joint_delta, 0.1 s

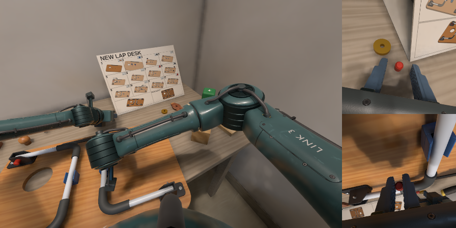R joints 88 -11 -102 96 48 -80 -83, 399 179 58, 58 20 -79, -32 95 0, 13. L joints 82 56 -104 97 32 -41 -106, 616 301 26, 76 -1 -65, 0 -100 1, 40. Torso joints 262. Base. Head 0 40. Camera 114 0 460, 77 0 -64, 0 -100 0

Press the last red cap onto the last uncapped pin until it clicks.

R500500500500500500500487 L489478501464497515501500 B500500500
